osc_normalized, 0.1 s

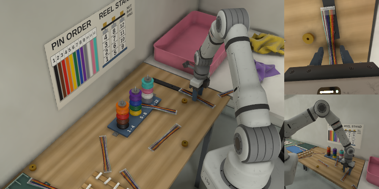R -74 -550 803, 0 1 -100, -85 -53 -1, 45. Base. Camera 627 495 1896, -27 -70 -66, -93 36 1

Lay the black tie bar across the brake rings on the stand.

[-0.002, 0.001, -0.014, 0.000, 0.000, 0.000, 0.19, 0.000, 0.000, 0.000]
